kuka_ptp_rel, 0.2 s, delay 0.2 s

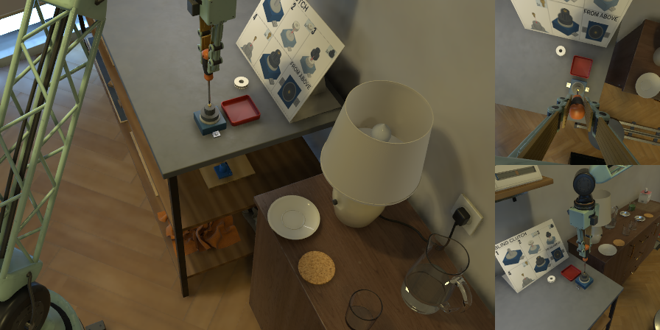R joints -42 37 85 2 59 -146, 651 565 258, -4 0 -100, 11 -99 0, 31. Torso joints 146. Camera 251 -539 1266, 27 56 -78, 92 -39 4

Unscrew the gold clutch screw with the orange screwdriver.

GRIP(0.0)
